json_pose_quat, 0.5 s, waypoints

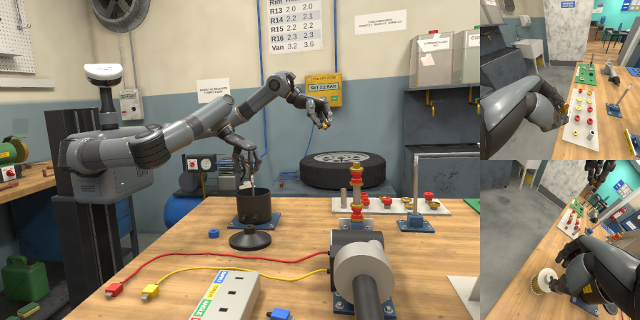R 532 98 123, -1 0 -100, 100 1 -1, 36, tips 17 20 124, 26 73 124, 6 73 124, -13 40 66. L 799 150 266, 34 -46 -82, -81 -59 0, 8, tips 17 -32 124, 25 -59 125, 6 -55 124, -14 -43 56. Base. Camera 901 -1045 374, -32 93 -18, 95 31 -7
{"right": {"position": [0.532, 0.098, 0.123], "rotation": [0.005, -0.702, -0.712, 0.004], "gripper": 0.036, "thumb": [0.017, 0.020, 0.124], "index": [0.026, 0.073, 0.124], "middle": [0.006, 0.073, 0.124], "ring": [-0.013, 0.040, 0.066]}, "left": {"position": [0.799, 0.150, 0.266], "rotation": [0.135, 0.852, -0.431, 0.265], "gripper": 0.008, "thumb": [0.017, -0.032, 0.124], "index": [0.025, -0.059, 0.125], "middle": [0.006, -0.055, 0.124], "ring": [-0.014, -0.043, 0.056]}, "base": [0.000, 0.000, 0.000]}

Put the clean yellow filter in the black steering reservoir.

{"right": {"position": [0.533, 0.093, 0.089], "rotation": [0.006, -0.702, -0.712, 0.001], "thumb": [0.017, 0.022, 0.124], "index": [0.026, 0.072, 0.124], "middle": [0.006, 0.072, 0.124]}, "left": {"position": [0.799, 0.149, 0.266], "gripper": 0.000, "thumb": [0.019, -0.043, 0.120], "index": [0.024, -0.049, 0.121], "middle": [0.006, -0.053, 0.123], "ring": [-0.013, -0.042, 0.057]}}
